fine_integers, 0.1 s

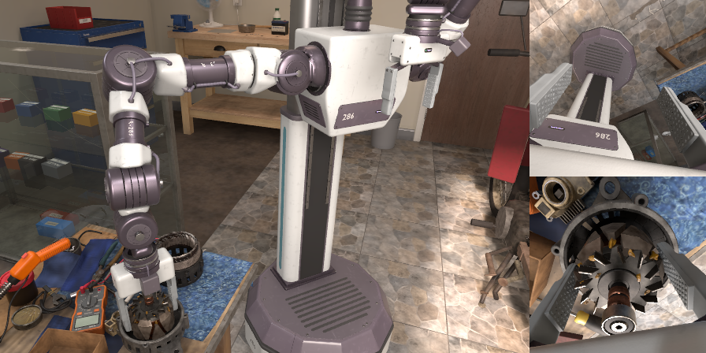R 254 -614 77, 0 0 -100, -16 99 0, 89. L 306 -47 472, 0 0 -100, 0 -100 0, 104. Camera 885 -658 711, -80 39 -46, 43 90 1
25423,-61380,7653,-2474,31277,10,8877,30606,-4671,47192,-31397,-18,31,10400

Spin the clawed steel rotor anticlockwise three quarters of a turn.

25466,-61553,7636,-2474,31287,28,8084,30609,-4663,47197,-31409,-21,15,10400
